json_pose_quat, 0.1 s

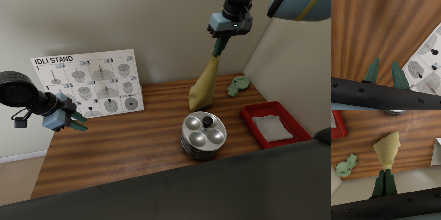R 559 -287 310, 13 0 -99, -4 100 0, 2. L 457 241 144, 5 -25 -97, 99 16 1, 30. Base. Camera 154 -15 565, 58 -12 -80, -20 -98 0
{"right": {"position": [0.559, -0.287, 0.310], "rotation": [0.065, -0.020, 0.998, 0.001], "gripper": 0.002}, "left": {"position": [0.457, 0.241, 0.144], "rotation": [0.103, 0.645, 0.753, -0.080], "gripper": 0.030}, "base": [0.000, 0.000, 0.000]}

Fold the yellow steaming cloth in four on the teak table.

{"right": {"position": [0.552, -0.283, 0.346], "rotation": [0.074, -0.007, 0.997, 0.003], "gripper": 0.005}}
